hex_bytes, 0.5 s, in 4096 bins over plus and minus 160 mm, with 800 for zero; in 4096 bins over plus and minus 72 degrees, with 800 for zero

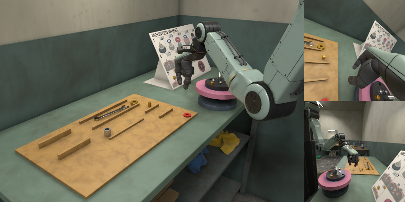R 129 381 1035, -1 100 2, -34 -3 94, 16, tips 19 32 148, 21 81 150, 8 52 90, -14 48 80. Base. Camera 493, 0 41 91, 100 0 0

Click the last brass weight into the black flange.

B9A8AA92180C7EFA3CDF18028177FE800800800800800800800800800800800800
